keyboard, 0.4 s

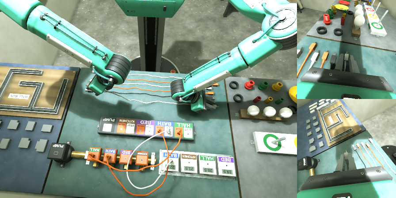R -230 587 349, -64 75 18, 36 8 93, 12. L 291 726 324, 81 58 -6, -7 0 -100, 19. Base. Camera 747, 0 90 44, 100 0 0

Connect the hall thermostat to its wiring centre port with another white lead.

R> x12 L> d3 f5
